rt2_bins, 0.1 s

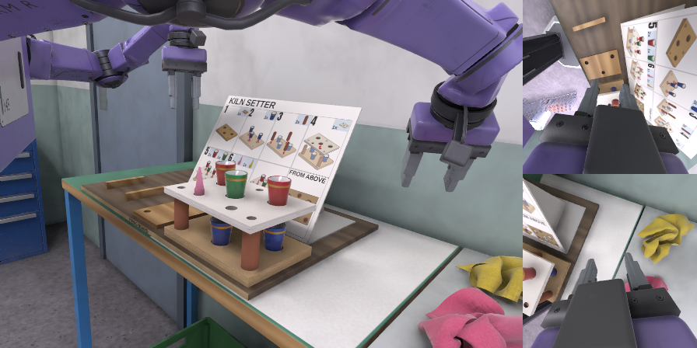R 697 -288 187, 33 45 -83, 80 -60 0, 52. L 426 172 258, 0 -8 -100, 100 -7 1, 40. Base. Camera 246 -637 307, 42 87 -25, 91 -42 6

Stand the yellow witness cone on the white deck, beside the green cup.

0 128 128 128 128 128 128 113 130 147 127 128 129 134 148 128 128 128
